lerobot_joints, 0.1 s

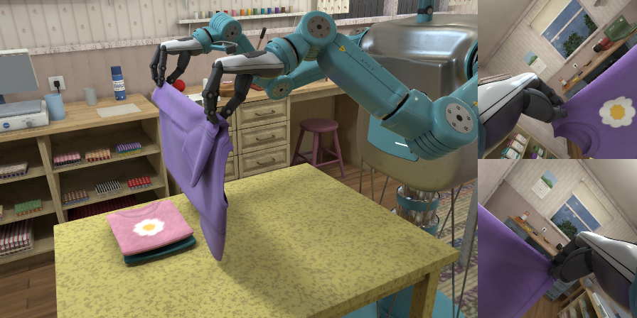R joints 75 13 -26 77 15 -71 20, 736 -178 368, 50 2 -86, 86 5 50, 0, tips 15 36 125, 21 50 125, 6 50 126. L joints 78 19 -38 82 15 -75 35, 720 180 368, 50 3 -86, -86 -4 -50, 0, tips 15 -36 125, 22 -50 126, 4 -51 126. Torso joints 298. Base. Camera 921 782 547, -34 -86 -38, -92 39 -5
{"right_j1.pos": 75.2, "right_j2.pos": 12.7, "right_j3.pos": -26.0, "right_j4.pos": 77.0, "right_j5.pos": 14.6, "right_j6.pos": -71.0, "right_j7.pos": 20.5, "right_grip.pos": 0, "right_thumb_x.pos": 15.4, "right_thumb_y.pos": 36.4, "right_thumb_z.pos": 124.6, "right_index_x.pos": 21.2, "right_index_y.pos": 49.5, "right_index_z.pos": 125.4, "right_middle_x.pos": 5.8, "right_middle_y.pos": 50.0, "right_middle_z.pos": 125.5, "left_j1.pos": 77.9, "left_j2.pos": 18.9, "left_j3.pos": -37.6, "left_j4.pos": 82.3, "left_j5.pos": 15.3, "left_j6.pos": -75.1, "left_j7.pos": 35.0, "left_grip.pos": 0, "left_thumb_x.pos": 14.7, "left_thumb_y.pos": -36.1, "left_thumb_z.pos": 125.1, "left_index_x.pos": 21.7, "left_index_y.pos": -50.1, "left_index_z.pos": 125.6, "left_middle_x.pos": 3.6, "left_middle_y.pos": -50.9, "left_middle_z.pos": 125.7, "t1.pos": 298.5, "forward.pos": 0.0, "left.pos": 0.0, "turn_left.pos": 0.0}

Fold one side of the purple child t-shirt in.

{"right_j1.pos": 73.0, "right_j2.pos": 14.6, "right_j3.pos": -26.8, "right_j4.pos": 81.9, "right_j5.pos": 15.2, "right_j6.pos": -72.8, "right_j7.pos": 22.6, "right_grip.pos": 0, "right_thumb_x.pos": 18.9, "right_thumb_y.pos": 68.0, "right_thumb_z.pos": 109.9, "right_index_x.pos": 18.7, "right_index_y.pos": 29.2, "right_index_z.pos": 115.2, "right_middle_x.pos": 4.7, "right_middle_y.pos": 41.2, "right_middle_z.pos": 120.3, "left_j1.pos": 76.1, "left_j2.pos": 20.5, "left_j3.pos": -38.0, "left_j4.pos": 86.8, "left_j5.pos": 15.3, "left_j6.pos": -77.1, "left_j7.pos": 36.5, "left_grip.pos": 0, "left_thumb_x.pos": 18.7, "left_thumb_y.pos": -69.2, "left_thumb_z.pos": 109.4, "left_index_x.pos": 18.3, "left_index_y.pos": -28.1, "left_index_z.pos": 114.6, "left_middle_x.pos": 5.0, "left_middle_y.pos": -40.2, "left_middle_z.pos": 120.1, "t1.pos": 298.9, "forward.pos": 0.0, "left.pos": 0.0, "turn_left.pos": 0.0}
